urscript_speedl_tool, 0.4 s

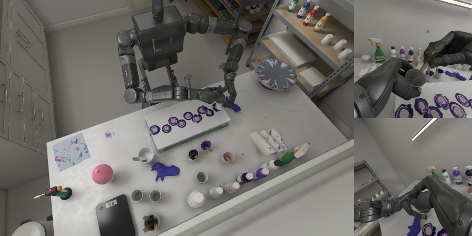R 233 800 598, 74 32 59, 67 -24 -70, 0, tips 15 39 125, 24 50 126, 6 53 126, -10 42 59, -22 41 53. L 263 895 572, -53 65 -54, -53 24 81, 45, tips 15 -14 124, 21 -75 125, 4 -74 125, -13 -70 122, -28 -71 109. Base. Camera 1097, 0 89 46, 100 0 0

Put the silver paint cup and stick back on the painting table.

speedl(in_tool([0.007, -0.049, -0.155, -0.09, 0.01, 0.83]), a=5) # right
rq_move(255) # right
set_thumb([0.000, 0.000, 0.000]) # right
set_index([0.000, 0.000, 0.000]) # right
set_middle([0.000, 0.000, 0.000]) # right
set_ring([0.000, 0.000, 0.000]) # right
set_little([0.000, 0.000, 0.000]) # right
speedl(in_tool([0.154, 0.101, 0.086, -0.47, 0.10, 0.05]), a=5) # left
rq_move(175) # left
set_thumb([0.000, 0.000, 0.000]) # left
set_index([0.000, 0.000, 0.000]) # left
set_middle([0.000, 0.000, 0.000]) # left
set_ring([0.000, 0.000, 0.000]) # left
set_little([0.000, 0.000, 0.000]) # left
set_base([0.000, 0.000, 0.000])
